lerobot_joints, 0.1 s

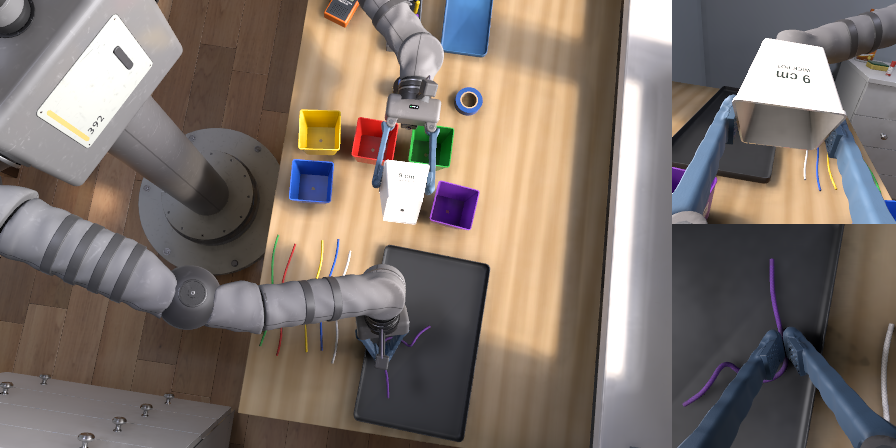R joints 74 -3 -107 37 -143 85 78, 721 -103 20, 33 -38 -87, -75 -66 0, 1. L joints 18 52 -28 99 -57 47 -95, 563 185 217, 44 -90 -8, -90 -44 0, 83. Camera 592 -81 1211, -9 13 -99, 83 56 0
{"right_j1.pos": 74.4, "right_j2.pos": -3.1, "right_j3.pos": -106.9, "right_j4.pos": 37.1, "right_j5.pos": -143.3, "right_j6.pos": 84.7, "right_j7.pos": 77.6, "right_grip.pos": 1, "left_j1.pos": 18.1, "left_j2.pos": 51.9, "left_j3.pos": -27.7, "left_j4.pos": 99.0, "left_j5.pos": -57.0, "left_j6.pos": 47.1, "left_j7.pos": -95.3, "left_grip.pos": 67}

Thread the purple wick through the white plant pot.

{"right_j1.pos": 74.9, "right_j2.pos": -2.5, "right_j3.pos": -107.2, "right_j4.pos": 38.5, "right_j5.pos": -143.4, "right_j6.pos": 85.4, "right_j7.pos": 78.0, "right_grip.pos": 0, "left_j1.pos": 18.1, "left_j2.pos": 51.9, "left_j3.pos": -27.7, "left_j4.pos": 99.0, "left_j5.pos": -57.0, "left_j6.pos": 47.1, "left_j7.pos": -95.3, "left_grip.pos": 59}
